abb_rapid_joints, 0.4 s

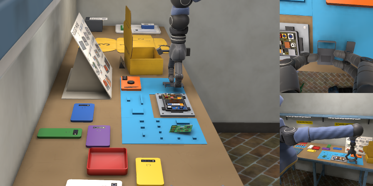R joints 102 58 -129 87 -61 8 -166, 759 -583 27, -1 1 -100, 27 -96 -1, 40, tips 0 -33 159, 15 30 160, -15 30 160. Torso joints 743. Base. Camera 515 1228 622, 20 -92 -33, -97 -22 3
MoveAbsJ [101.8,57.6,-129.2,86.9,-61.1,8.2,-166.3], vmax, fine, tool0;
g_MoveTo 40.0;
Set_thumb [0.0,-32.9,158.8];
Set_index [15.2,29.5,160.3];
Set_middle [-15.2,29.6,160.2];
Set_torso [742.6];
Set_base [0.0,0.0,0.0];

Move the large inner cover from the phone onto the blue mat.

MoveAbsJ [100.1,57.3,-129.2,86.0,-59.5,7.5,-166.6], vmax, fine, tool0;
g_MoveTo 25.0;
Set_thumb [0.0,-30.0,157.5];
Set_index [15.2,26.7,159.3];
Set_middle [-15.2,26.8,159.4];
Set_base [0.0,-0.1,0.0];
